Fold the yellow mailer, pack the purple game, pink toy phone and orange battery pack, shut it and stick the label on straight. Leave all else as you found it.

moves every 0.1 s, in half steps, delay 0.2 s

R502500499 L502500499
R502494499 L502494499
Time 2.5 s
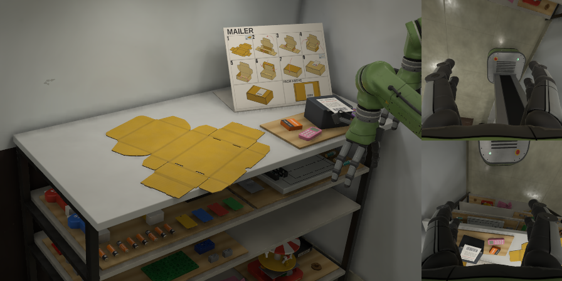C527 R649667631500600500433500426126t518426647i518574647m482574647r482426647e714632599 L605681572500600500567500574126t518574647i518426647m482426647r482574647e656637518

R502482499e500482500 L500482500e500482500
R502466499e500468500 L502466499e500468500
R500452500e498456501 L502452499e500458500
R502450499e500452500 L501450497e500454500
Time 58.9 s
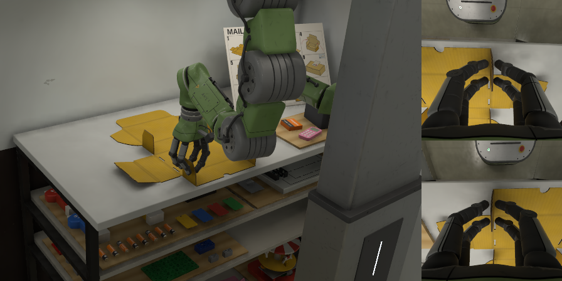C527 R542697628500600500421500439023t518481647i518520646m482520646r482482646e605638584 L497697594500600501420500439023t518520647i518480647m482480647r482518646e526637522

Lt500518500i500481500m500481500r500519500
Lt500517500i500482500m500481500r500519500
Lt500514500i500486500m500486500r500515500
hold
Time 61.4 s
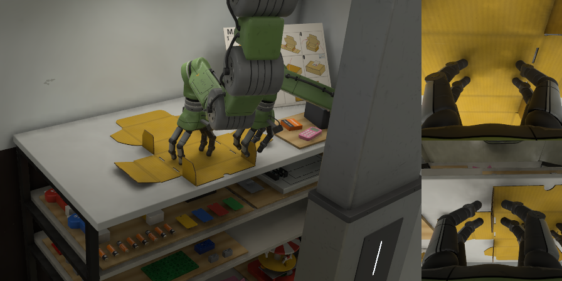C527 R542698628488598516421500439034t518475647i518525647m482525646r482475646e616638577 L499705626500600501420500439084t518550647i518450647m482450647r482550647e518634551

hold
Lr500501500
hold
Li500500499m500500499
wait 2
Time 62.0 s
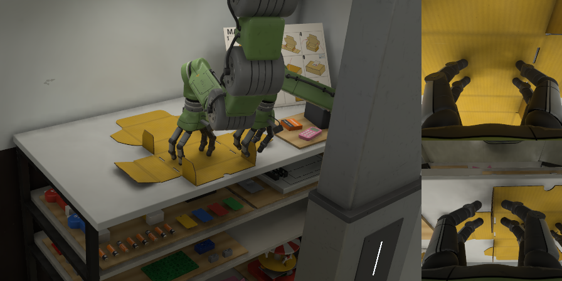C527 R542698628488598516420500439034t518475647i518525647m482525646r482475646e615638577 L499705626500600501420501440084t518550647i518450647m482450647r482550646e518634551

L500512496
L500522496t500500499
L500526496i500500501
L499528494m500499501
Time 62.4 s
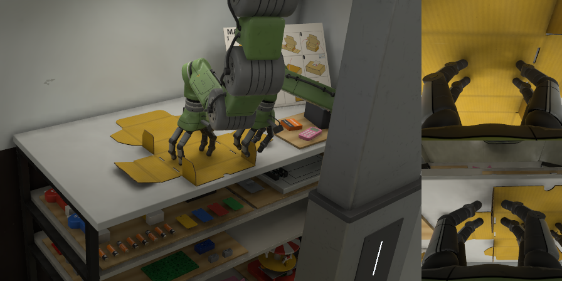C527 R542697627487598516420500439034t518475647i518525647m482525646r482475646e615638577 L499705626499600501420500439085t518551646i518450645m482450646r482551646e518634551

Li500499502
R497502503500500500500
Lr500500502
Lt500499501
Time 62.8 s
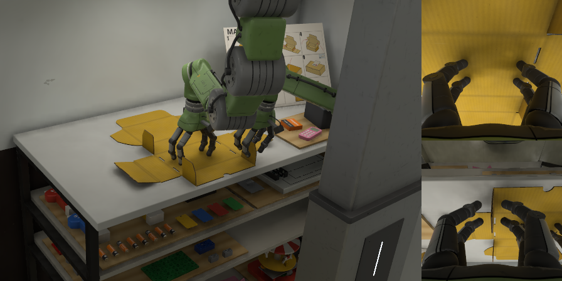C527 R542698627487598517421500439034t518475647i518525647m482525646r482475646e616638577 L499705626500600502420501440085t518551646i518450646m482450646r482551646e518634551

Li500498502m500498501r500499502
Rt500514500i500493501
Rt500521494i500486495 L499530494i500498502
Rt500522492i500486495
Rt500521491i500486495 Lt500499500r500499502
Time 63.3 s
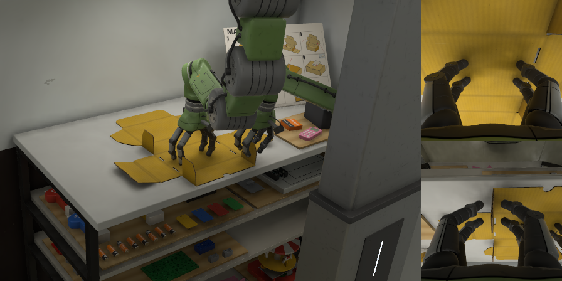C527 R543698627487598517421500439008t518492644i518516644m482525646r482475646e616638577 L499705626500600502420501440084t518551647i518450646m482450647r482551646e518634551

Rt500515493i500487493 Li500497502m500497500
Rt500516493 L499530494
Rt500516493i500486493
Rt500516493 Lm500501500
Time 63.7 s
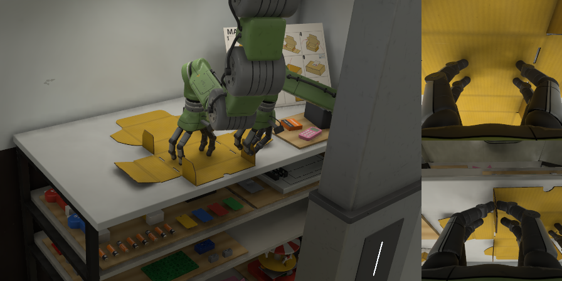C527 R543698627487598517421500439000t518501641i518514643m482525646r482475646e616638577 L499705626500600502420501440083t518550647i518451647m482448647r482551647e518634551

Rt500517491 L499530494t500501500i500496501
Rt500518488i500483493
Rt500518485
Lr500498501
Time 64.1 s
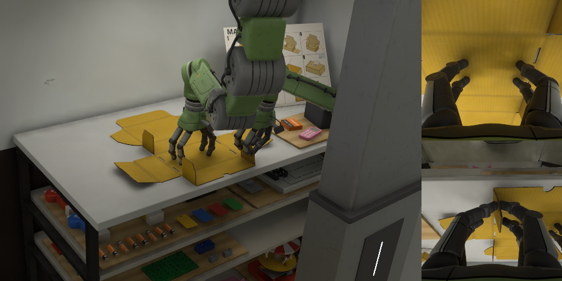C527 R543698627487598517421500439000t518506641i518519644m482525646r482475646e616638577 L499705626500600502420501440084t518551647i518450647m482449647r482551647e518634551

hold
Li500495501
R497500503 Li500495500
R495502504
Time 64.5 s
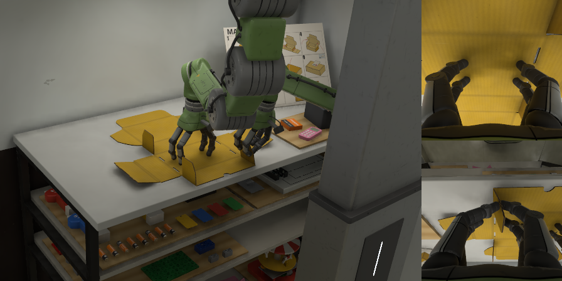C527 R542698627487598517421500439000t518508639i518520644m482525646r482475646e616638577 L499705626500600502420501440085t518551647i518450647m482449647r482551647e518634551

R496502506
hold
L500528496m500501500
R495502504
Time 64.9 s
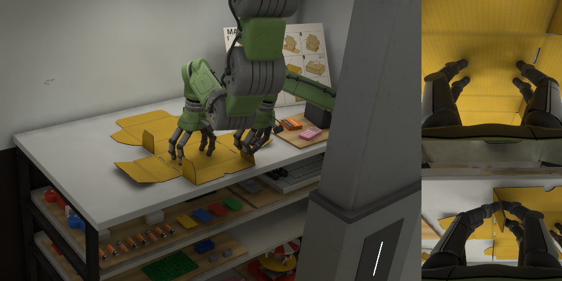C527 R542698627487598517421500439000t518508639i518520644m482525646r482475646e615638577 L499705626499600502420501439085t518551647i518450646m482449647r482551646e518634551

R496502506
R502500514496500495500 Li500495501
R507498521490500492500
R501496522486500489500
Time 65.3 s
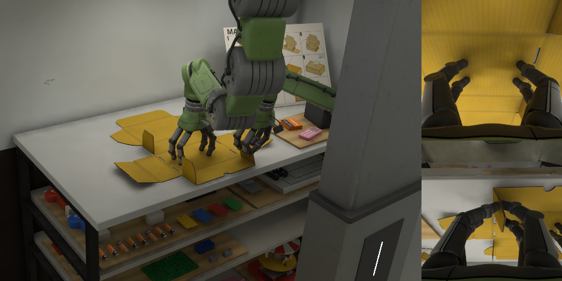C527 R543697628488598515421500439000t518508639i518520644m482525646r482475646e614638578 L499705626499600502420501439085t518551647i518450646m482449647r482551646e518634551

R491494519483500486500
R487494519479502483500
R486492522477502480500
R484492523475500479500 Li500495501
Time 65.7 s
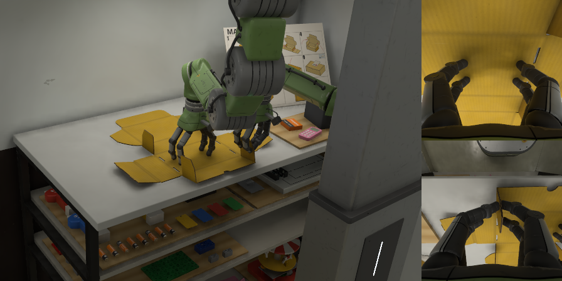C527 R542696631497600502421499439000t519508639i518521644m482525646r482475646e605638583 L499705626499600502421501439085t518551647i518450646m482449647r482551646e518634551

R480492524476500480500 Lm500502500
R478492528483500486500 Lm500502499
R476492529490500492500 L500530491i500495501
R475496531 Lm500499500
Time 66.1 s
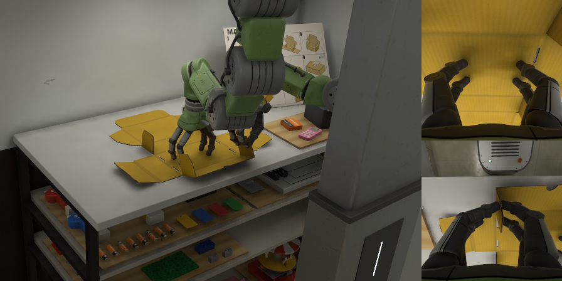C527 R539694635511598485421500439000t519508639i518521644m482525646r482475646e592635594 L499705626499600502421501438085t518551647i518449646m482451646r482550646e518634551

R472498535499502498500
R470504536
R468510537 L503532492
R471514533m500497499
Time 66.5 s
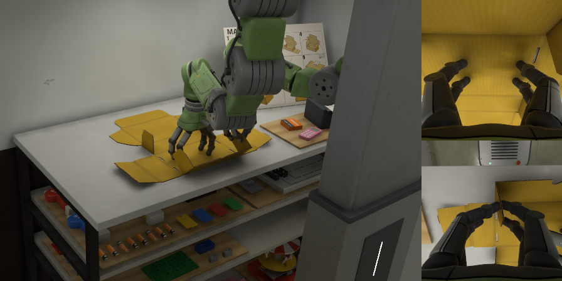C527 R535694640512598483421500439000t519509638i518521644m482527647r482475646e585632601 L499705626499600502421501438086t518551647i518449646m482449646r482550646e518634551

R474518530m500495499
R479522525t500513490i500478492 Lt500499499r500500501
R483522521m500498500
R489516514502500499500 Lr500500502
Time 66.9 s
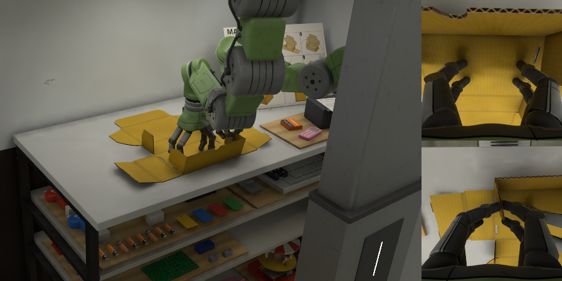C527 R530696646512598483421499439000t518509637i518522645m482525646r482475646e579631606 L499705626499600502421501438085t518551647i518449646m482449646r482550646e518634552

Lt500500501
hold
hold
hold
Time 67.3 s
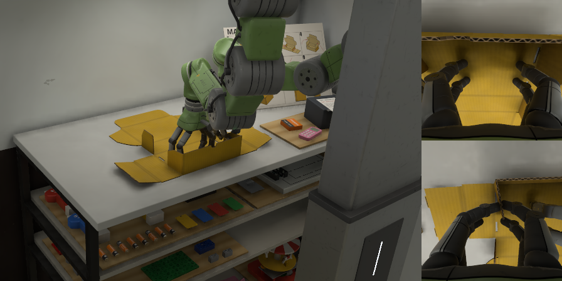C527 R529698647513598483421500439000t518510637i518522645m482525647r482475646e577631607 L499705626499600502421501438085t518550647i518449646m482449646r482550647e518634552

Rt500507495i500488497
Rt500501500i500500501
Rt500499500i500501500m500501500r500499500 Lt500501499
Ri500501500m500502500r500498500
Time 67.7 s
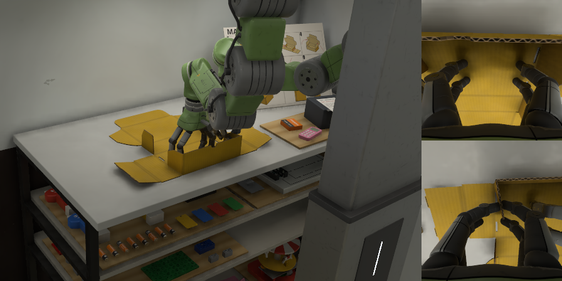C527 R529698647513598483421500439000t518509638i518524646m482525647r482475646e578631607 L499705626499600502421500438085t518550647i518449646m482449646r482550647e518634552

Rt500498499i500501499m500503500r500497500
Rt500496500i500502500m500504500r500496500
Rt500478506i500510501m500508500r500491500
Rt500472507i500511501m500510500r500490500
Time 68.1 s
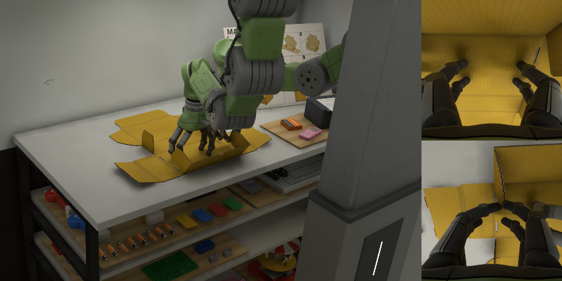C527 R528698647513598484421500439003t518507637i518525645m482527647r482472646e578631607 L499705626499600502421500438086t518551646i518449646m482449646r482550647e518634552

Rt501475506i500508501m500506500r500494500 L502530490r500500501
Rt501486503i500502500m500501500r500499500
Ri500498500m500498500r500502500
Ri500497500m500496500r500503500
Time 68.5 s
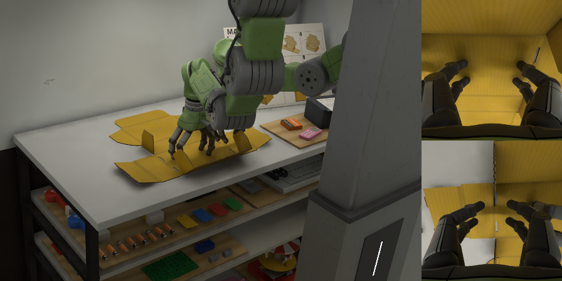C527 R528698647513598484421500439042t519477645i518535647m482535647r482464646e578631607 L499705626499600502421500438086t518551646i518449646m482449646r482550647e518634551

R498484501t500499501i500496500m500496500r500504500
R497452503i500496500m500495500r500505500
R486440517501500502500i500495500m500495500r500505500
R464452541504500505500i500495500m500495500r500505500
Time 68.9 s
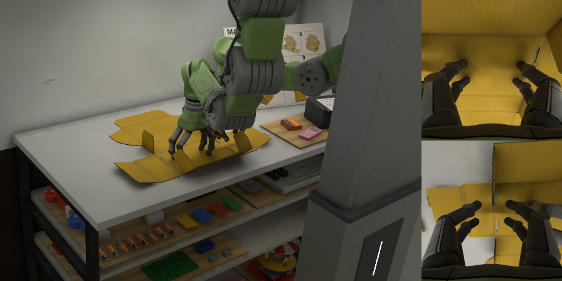C527 R528693647513598484421500439041t519475647i518531647m482531647r482468646e578630607 L499705626500600502421501438086t518551646i518449646m482449646r482550646e518634551

R448468559507500506500r500504500
R441482569510500507500
R446496564510500507500
R456508553510500507500
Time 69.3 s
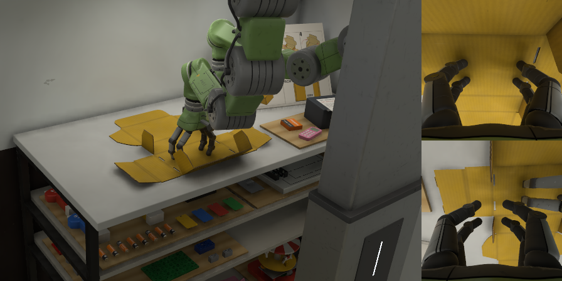C527 R517685661508599489421500439036t519474647i518527647m482526647r482473646e570624614 L499705626500600502421501438086t518551646i518449646m482449646r482550646e518634551

R472520535 L502530490
R487532515503500503500
R495540504
R498542501
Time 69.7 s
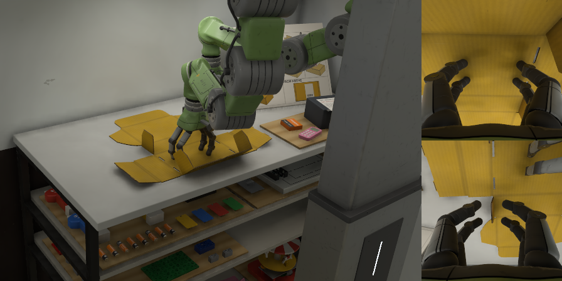C527 R512689667506600492421500439036t519474647i518526647m482526647r482474646e565621620 L499705626500600502421501438086t518551646i518449646m482449646r482550646e518634551

R498532501 Lt500499501i500495502
R498516501
hold
R500502500 Lr500501502
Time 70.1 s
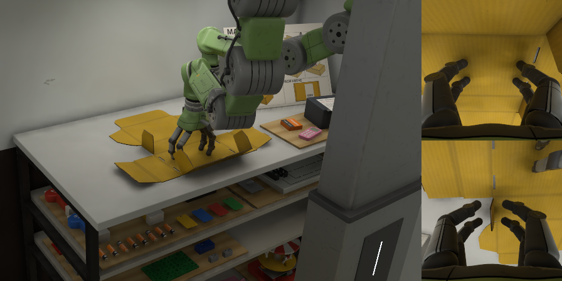C527 R512695667505600493421500439036t519474647i518526647m482526647r482474646e564622620 L499705626500600502421501439085t518550647i518449647m482449646r482550646e518634551

hold
Rm500493501r500506502
Rm500486496r500514496 Li500495500r500501501
Rm500486496r500515496 Li500495500
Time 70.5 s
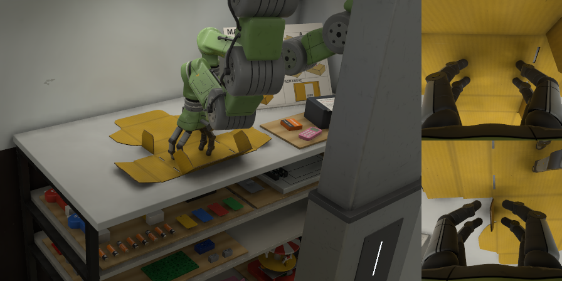C527 R512695667505600493421500439036t519474647i518526647m482523647r482476647e565622620 L499705626500600502421501439084t518550647i518450647m482449646r482551647e518634551

Rm500486495r500514495
Rm500486494r500514494
Rm500487494r500513494
Rm500487493r500513493
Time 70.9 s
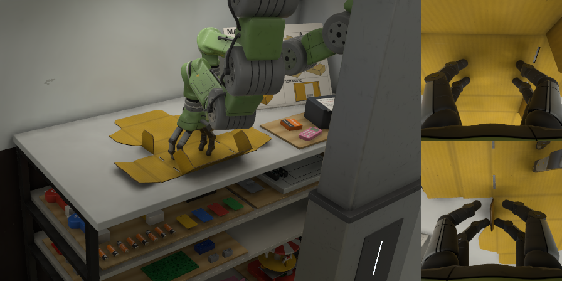C527 R512695667505600493421500439036t519474647i518526647m482508642r482492642e565622620 L499705626500600502421501439085t518550647i518449647m482449646r482550647e518634551

Rm500487493r500513493 Lt500501499
hold
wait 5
R501498497503498503500
R503496492507496506500
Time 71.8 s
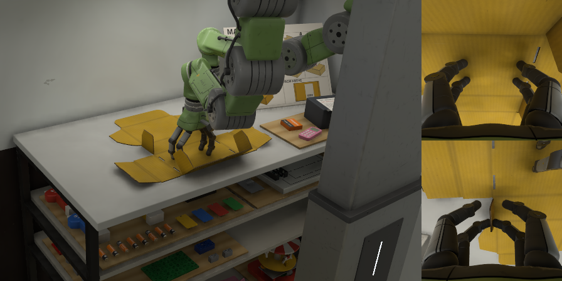C527 R512696667505600493421500439036t519474647i518526647m482507641r482493641e564622620 L499705626500600502421501439086t518551646i518449647m482449646r482550647e518634551

R507494490510496508500
R508494488513498509500
R509492485515500513500
R512494483517500514500
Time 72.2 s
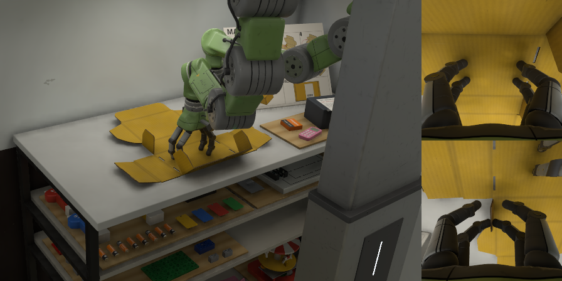C527 R513695665500600501422500437036t519474647i518526647m482507641r482493641e570627613 L499705626500600502421501439086t518551646i518449647m482449646r482550647e518634551

R514496483517500512500
R514494478514500511500
R517494475
R521496473
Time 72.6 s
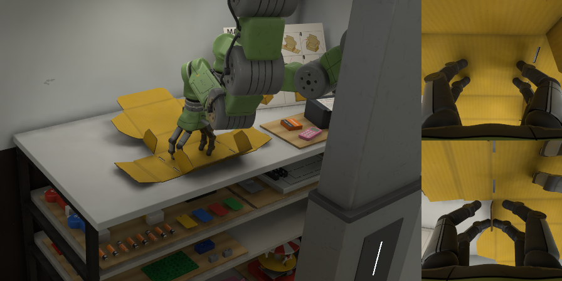C527 R516693660489599513422500437036t519474647i518526647m482507641r482493642e580634604 L499705626500600501421501439086t518551646i518449647m482449646r482550646e518634551

R521500473497500499500 Li500496500
R522504472493500494500
R522510472491500491500
R521516473489500490500 Li500496501
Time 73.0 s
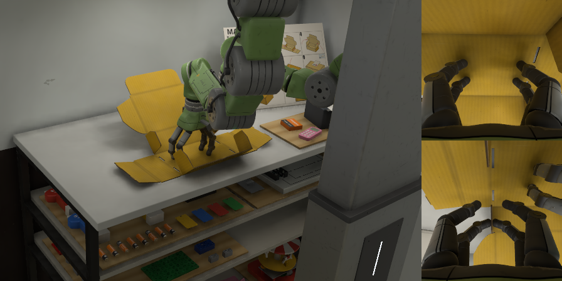C527 R520693656490599512422500437036t519474647i518526647m482507641r482493642e585635600 L499705626499600501421500439086t518551646i518449646m482449646r482550646e518634551

R520520476489500490500
R519522478489500490500
R516524482490500492500 Lr500502501
R513524485490500492500
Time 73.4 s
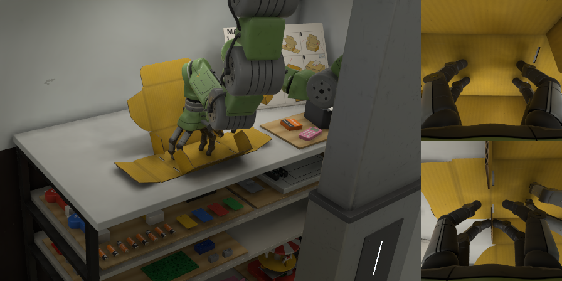C527 R524696651497600505422500437036t519474647i518526647m482507641r482493641e585635599 L499705626499600502421500439086t518551646i518449646m482449646r482550646e518634551

R510524489
R508522490 Li500496502
R506518493
hold
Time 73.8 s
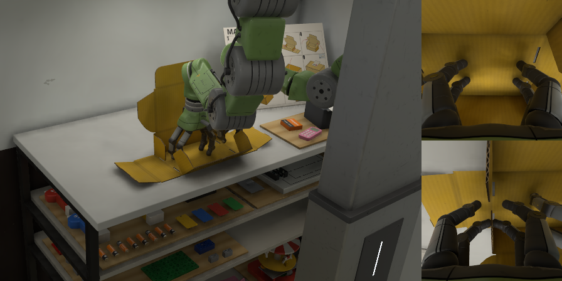C527 R526699648499600501422500437036t519474647i518526647m482506641r482493641e586635599 L499705626499600502421500439086t518551646i518449646m482449646r482551646e518634551

hold
L500494496t500497501i500501501m500503500r500497501
L500482491t500491500i500508500m500509500r500491500
L499456494498500501500t500488500m500512500r500489499
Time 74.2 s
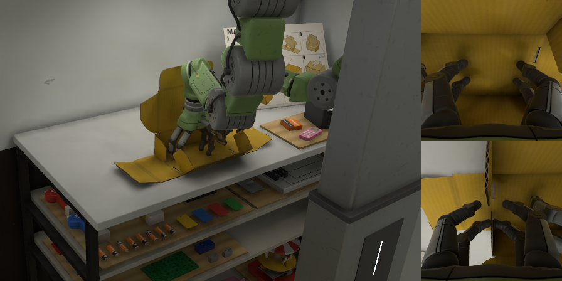C527 R526700648500600501422500437036t519474647i518526647m482506641r482493641e586636599 L499704625500600501421500439087t518550646i518448647m482450646r482551647e518634551

L502434486498498501500t500491500i500510499m500512500r500489500
L517428475502498504500t500495500i500511499m500512500r500488500
L537442461505498506500t500494500i500512500m500512500r500488500
L558468449510498508500t500489500i500512500m500512500r500488500
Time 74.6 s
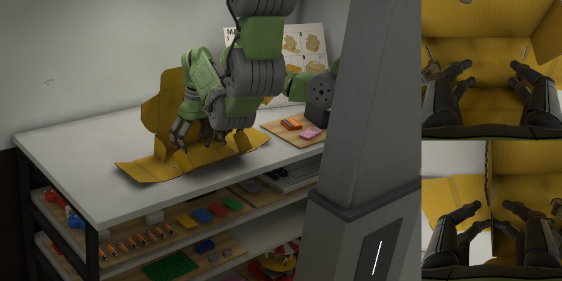C527 R526700648500600501422500437036t519474647i518526647m482506641r482493641e586636599 L501691622498600502421499438060t518538646i518463646m482465646r482535647e520633547

L573492442514500511500t500489500i500512500m500511500r500489500
L580502439515500513500t500488500i500510500m500505500r500495500
L580506439515500513500t500495500i500505500m500504500r500495500
L580514448513500509500i500501500m500501500r500499500
